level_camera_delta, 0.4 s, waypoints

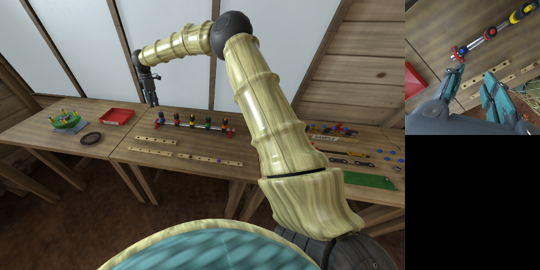R -295 433 746, 0 100 0, 52 0 -85, 44. Head -22 43. Camera 666, 0 69 73, 100 0 0

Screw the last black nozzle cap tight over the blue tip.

done
